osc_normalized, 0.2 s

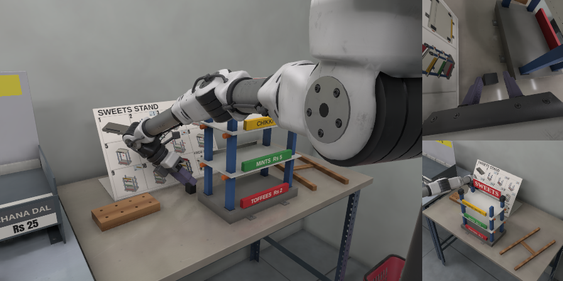R 846 -155 40, -28 -63 -73, -93 -3 37, 46. Base. Camera 104 289 457, 77 -56 -31, -58 -81 1

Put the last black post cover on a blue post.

[0.000, 0.001, -0.041, 0.000, 0.000, 0.000, 0.17, 0.000, 0.000, 0.000]
